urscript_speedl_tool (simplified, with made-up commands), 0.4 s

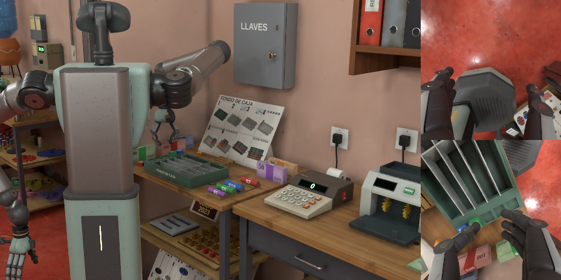R -204 596 2163, -3 100 -6, -95 -5 -31, 38, tips 0 -28 145, 23 26 146, 0 27 147, -23 26 147. L -727 1010 1778, 0 100 0, 23 0 97, 126, tips 0 76 145, 23 -74 147, 0 -74 147, -23 -74 147. Base. Camera 1518, 0 26 96, 100 0 0

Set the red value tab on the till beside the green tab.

right: speedl(in_tool([-0.057, 0.088, 0.059, 0.08, 0.00, -0.82]), a=5)
right: rq_move(179)
right: set_thumb([0.000, 0.000, 0.000])
right: set_index([0.000, 0.000, 0.000])
right: set_middle([0.000, 0.000, 0.000])
right: set_ring([0.000, 0.000, 0.000])
left: speedl(in_tool([0.000, 0.000, 0.000, 0.00, 0.00, 0.00]), a=5)
left: rq_move(0)
left: set_thumb([0.000, 0.000, 0.000])
left: set_index([0.000, 0.000, 0.000])
left: set_middle([0.000, 0.000, 0.000])
left: set_ring([0.000, 0.000, 0.000])
set_base([0.000, 0.000, 0.000])
